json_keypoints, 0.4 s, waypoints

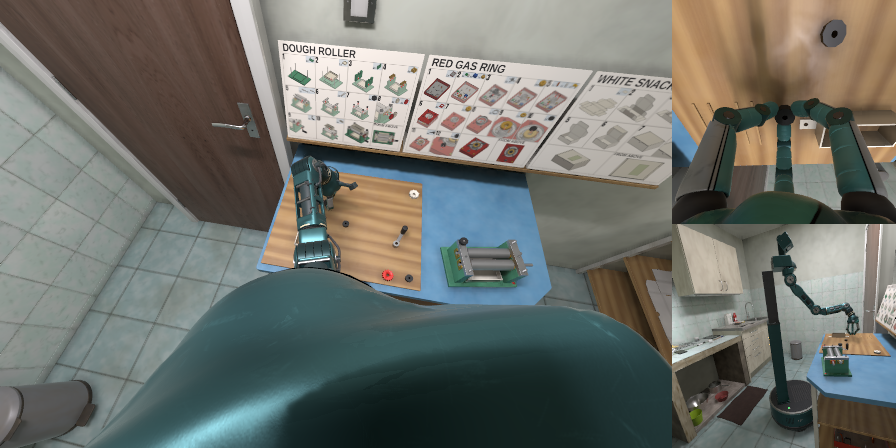R 571 -158 59, 0 0 -100, -46 89 0, 18, tips 0 -17 152, 16 9 152, -15 9 152. Base. Camera 91 -21 812, 45 -16 -88, -34 -94 0
{"arm": {"points": [570.5, -158.1, 179.2, 579.6, -174.9, 59.2, 561.7, -141.0, 59.2], "thumb": [0.0, -16.5, 151.7], "index": [15.9, 9.2, 151.8], "middle": [-15.2, 8.8, 151.7]}, "base": [0.0, 0.0, 0.000]}

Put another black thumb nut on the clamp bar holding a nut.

{"arm": {"points": [442.9, -257.9, 208.3, 445.5, -269.8, 88.4, 439.5, -247.1, 88.3], "thumb": [0.0, -4.8, 146.5], "index": [0.4, 0.5, 143.4], "middle": [-0.3, 0.4, 143.6]}}
